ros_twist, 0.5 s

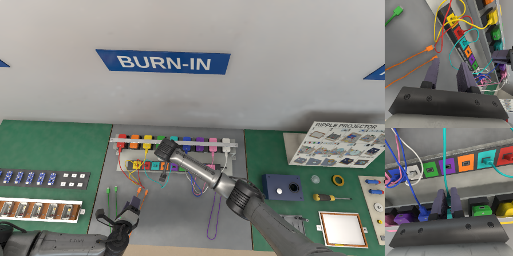R 370 98 142, 1 -1 -100, 4 100 -1, 11. L 173 260 152, 73 0 -69, 49 -70 52, 38. Base. Head 0 69. Camera 216 0 942, 36 0 -93, 0 -100 0

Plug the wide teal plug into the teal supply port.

right_twist: {linear: {x: 0.003, y: -0.001, z: -0.001}, angular: {x: 0.00, y: 0.00, z: 0.00}}
right_gripper: {position: 0.000}
left_twist: {linear: {x: 0.000, y: 0.001, z: 0.000}, angular: {x: -0.02, y: 0.01, z: 0.02}}
left_gripper: {position: 0.038}
cmd_vel: {linear: {x: 0.000, y: 0.000}, angular: {z: 0.000}}
head: {pan: 0.00, tilt: 0.00}
